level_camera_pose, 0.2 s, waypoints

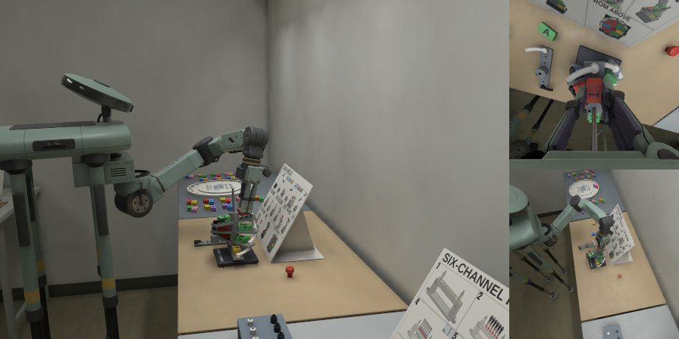R -46 444 1525, -19 98 -11, 51 0 -86, 23. Base. Camera 1478, 0 20 98, 100 2 0
R488611631481598489551500414023 B500500500

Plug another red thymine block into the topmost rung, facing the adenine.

R488613631482598489552500414000
